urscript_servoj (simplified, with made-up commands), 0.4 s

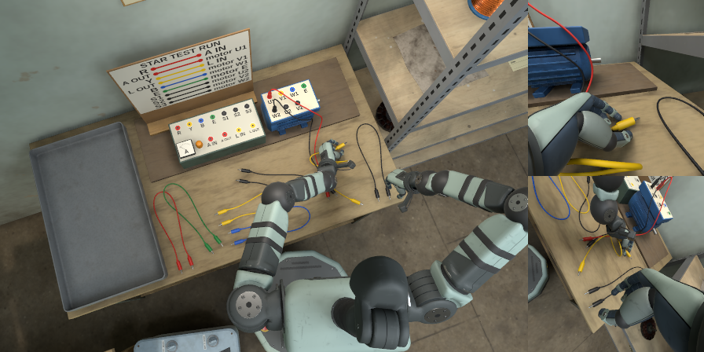R joints 143 35 5 129 16 1 -54, 383 -257 971, -29 -16 -94, 81 49 -33, 17, tips 13 19 104, 12 60 105, 6 36 62, -8 34 55. L joints 78 -14 40 60 18 41 30, 581 -123 831, 33 -64 -70, -89 -46 0, 13, tips 13 -21 104, 13 -57 105, 5 -37 62, -8 -34 55. Torso joints 813. Base. Camera 141 171 2268, 24 -1 -97, -6 -100 0
right: servoj([2.4903, 0.6068, 0.0923, 2.2433, 0.2784, 0.0107, -0.9348])
right: rq_move(201)
right: set_thumb([0.013, 0.019, 0.104])
right: set_index([0.012, 0.060, 0.105])
right: set_middle([0.006, 0.036, 0.062])
right: set_ring([-0.008, 0.034, 0.055])
left: servoj([1.3679, -0.2407, 0.6896, 1.0541, 0.3134, 0.7106, 0.5303])
left: rq_move(215)
left: set_thumb([0.013, -0.021, 0.104])
left: set_index([0.013, -0.057, 0.105])
left: set_middle([0.005, -0.037, 0.062])
left: set_ring([-0.008, -0.034, 0.055])
set_torso([0.813])
set_base([0.000, 0.000, 0.0000])

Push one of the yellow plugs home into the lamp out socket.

right: set_index([0.012, 0.061, 0.105])
right: set_middle([0.006, 0.036, 0.063])
right: set_ring([-0.008, 0.035, 0.055])
left: servoj([1.3702, -0.2393, 0.6917, 1.0600, 0.3174, 0.7124, 0.5317])
left: rq_move(238)
left: set_thumb([0.013, -0.028, 0.103])
left: set_index([0.014, -0.051, 0.104])
left: set_middle([0.005, -0.037, 0.060])
left: set_ring([-0.008, -0.034, 0.053])
set_base([0.000, 0.000, -0.0002])
